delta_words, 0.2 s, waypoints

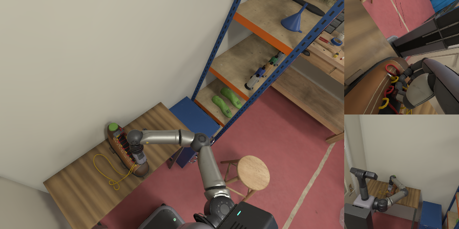R -23 959 296, -31 94 13, 65 31 -70, 0, tips 15 32 90, 16 45 92, 6 38 54, -9 36 48. Base. Camera 1043, 14 84 52, 99 -17 0

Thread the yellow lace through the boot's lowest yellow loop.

R right 2 down 1 away 3 tipaway 1 cw 2 tipright 1t501503498i501496498m500499501r500500500 B500500500
